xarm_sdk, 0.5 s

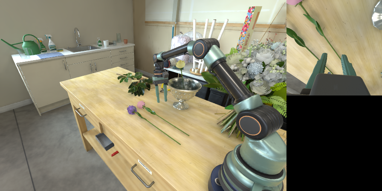R 456 -152 119, -25 8 -96, -56 -82 7, 32. Camera 45 397 532, 62 -61 -49, -70 -72 0
arm.set_servo_cartesian([456.0, -152.1, 119.3, 175.6, 14.6, -35.4])
arm.set_gripper_position(340)

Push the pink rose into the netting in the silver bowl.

arm.set_servo_cartesian([460.6, -134.3, 77.5, 187.4, 26.5, 0.2])
